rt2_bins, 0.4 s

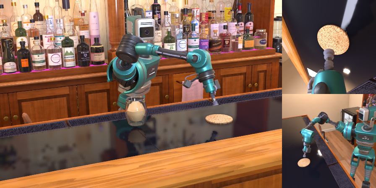R 521 -408 54, 38 -17 -91, -83 37 -42, 40. Camera 833 -1735 466, -41 88 -26, 91 41 -3

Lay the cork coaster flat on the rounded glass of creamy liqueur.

0 132 127 121 132 139 128 0
